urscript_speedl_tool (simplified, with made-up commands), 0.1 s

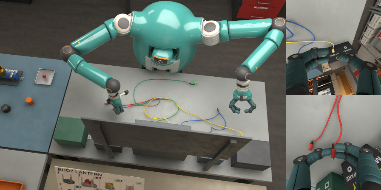R -161 1417 612, -3 100 -9, 57 -6 -82, 4, tips 0 -11 129, 12 9 130, -12 10 130. L 516 1328 552, 18 84 -50, 91 -34 -25, 20, tips 0 19 130, 12 -18 131, -12 -18 131. Base. Camera 1469, -1 90 44, 100 1 0

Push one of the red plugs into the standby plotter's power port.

right: speedl(in_tool([0.100, 0.225, 0.007, -0.09, -0.02, -1.32]), a=5)
right: rq_move(255)
right: set_thumb([0.000, 0.000, 0.000])
right: set_index([0.000, 0.000, 0.000])
right: set_middle([0.000, 0.000, 0.000])
left: speedl(in_tool([0.000, 0.000, 0.000, 0.00, 0.00, 0.00]), a=5)
left: rq_move(213)
left: set_thumb([0.000, 0.000, 0.000])
left: set_index([0.000, 0.000, 0.000])
left: set_middle([0.000, 0.000, 0.000])
set_base([0.000, 0.000, 0.00])
